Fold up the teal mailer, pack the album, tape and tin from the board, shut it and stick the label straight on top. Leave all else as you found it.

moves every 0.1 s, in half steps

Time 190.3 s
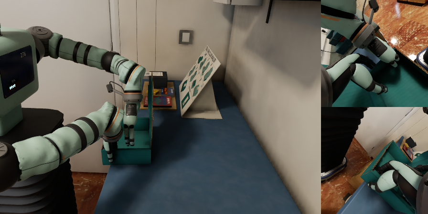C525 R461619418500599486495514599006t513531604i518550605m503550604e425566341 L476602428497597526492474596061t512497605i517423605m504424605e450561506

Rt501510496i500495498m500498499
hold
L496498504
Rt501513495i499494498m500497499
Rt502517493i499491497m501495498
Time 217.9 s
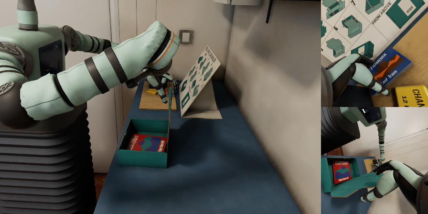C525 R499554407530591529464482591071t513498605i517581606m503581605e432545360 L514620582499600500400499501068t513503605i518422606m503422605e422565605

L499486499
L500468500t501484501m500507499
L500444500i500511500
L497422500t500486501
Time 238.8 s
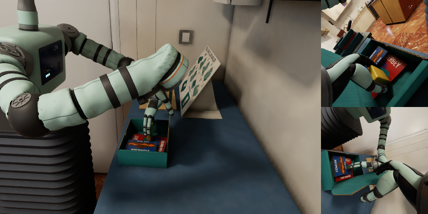C525 R504566412529591530462482591071t513498605i517581606m503581605e435551363 L492611454500600501524499597061t513498605i518424605m503424605e461574537

hold
hold
hold
L497494503
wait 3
Lt500495500i500506500m500506500
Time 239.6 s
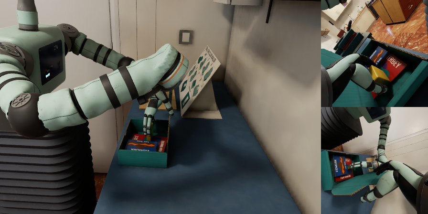C525 R504566412529591530462482591071t513498605i517581606m503581605e436551363 L492611455500600500524500597061t513498605i518424605m503424605e461574538

Lt500490500i500512500m500511500
Lt500489500i500512500m500512500
Lt500490500i500505500m500505500
Lt500502500i500502500m500505500
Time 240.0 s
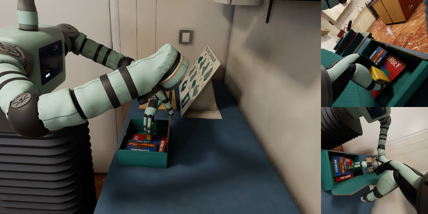C525 R504566412529591530462482591071t513498605i517581606m503581605e436551363 L492611455500600500524500597042t513489605i518434605m503434605e461574538

Lt500498500i500502500m500501500
Lt500494499i500506499m500502499
Lt501488498i500507499m500502499
L499494501499496493500
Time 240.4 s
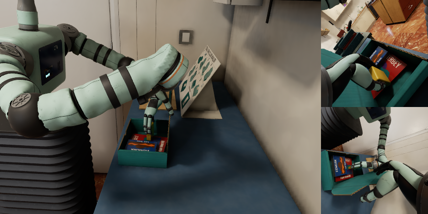C525 R504566412529591530462482591071t513498605i517581606m503581605e436551363 L492611455500600500524500597041t513489605i518435605m503435605e461574538

L500490503496492479500t501488498i499508499m500505499e492514517
L501490504494490469500
L503494503493490465500
L503500503494490463500t500489499i500508499
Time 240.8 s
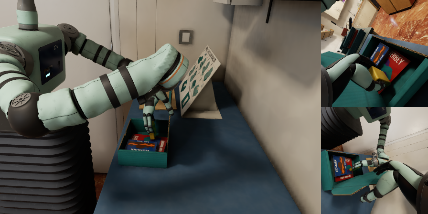C525 R504566412529591530462482591071t513498605i517581606m503581605e435551363 L494610455521598497517499599040t513488604i517435605m503435605e459578543

L504502501494490463500
L506502503494490466500
L503504503496490467500
L497506503497492477500
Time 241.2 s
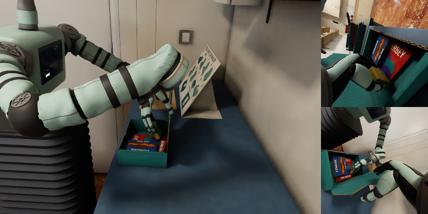C525 R504566412529591530462482591071t513498605i517581606m503581605e436551363 L496611455545589497509499600040t513489604i518436605m503435605e455583547

L492508503499498490500
L486510503
L483510503
L483512503
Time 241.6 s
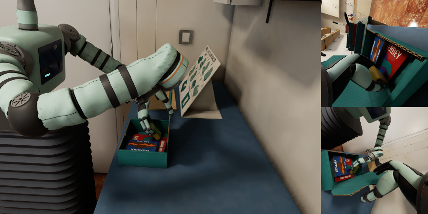C525 R504566412529591530462482591071t513498605i517581606m503581605e436551363 L494613455550587496508500600040t512489604i518436605m503436605e453586548

L484512504500500500500
L484510504
L486512503
L486514503
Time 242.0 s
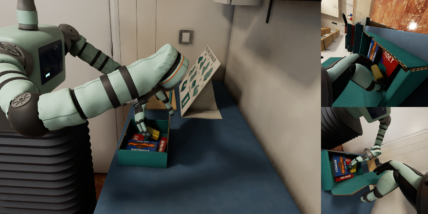C525 R504566412529591530462482591071t513498605i517581606m503581605e436551363 L491616455550587497508500600040t512489604i518436605m503436605e451589549

L489514503
L492512503
hold
hold
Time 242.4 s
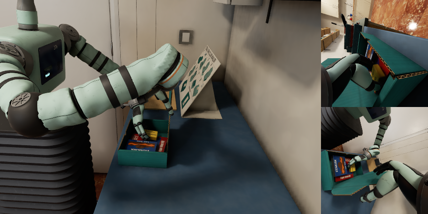C525 R504566412529591530462482591071t513498605i517581606m503581605e436551363 L489619455550587496508500600040t512489604i517436605m503436605e450590549

hold
Lt501494500i500503500m500502500
Lt501500500i500500501m500501500
Lt500501500i500499500m500499500
Lt500501500i500498500m500498500
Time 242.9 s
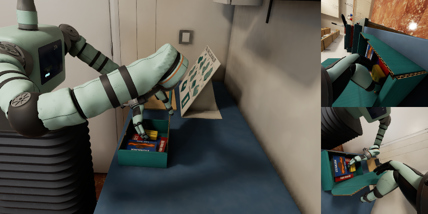C525 R504566412529591530462482591071t513498605i517581606m503581605e436551363 L489619455550587496508500600043t512491604i516436605m503435605e450590549

Lt500501500i501497500m500497500
Lt500502500i501496500m500496500
Lt500506500i501489500m500493500
Lt500505500i502487500
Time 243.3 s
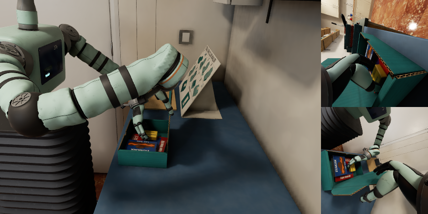C525 R504566412529591530462482591071t513498605i517581606m503581605e436551363 L489619456550587496508500600052t512495605i516432605m503429605e450590549

Lt501502500i502487500
Lt501499500i502490499
Li502493499
hold
